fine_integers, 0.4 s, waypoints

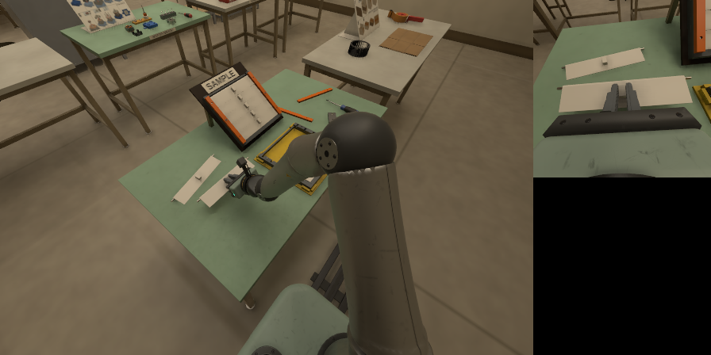R 252 602 70, -1 85 -53, 100 1 0, 13. Base. Camera -13 197 712, 45 38 -81, 64 -77 0
25162,60209,6992,-15963,-16103,-8921,1299,0,0,0

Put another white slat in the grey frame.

25286,60201,6970,-15958,-16090,-8902,0,7839,198,-20
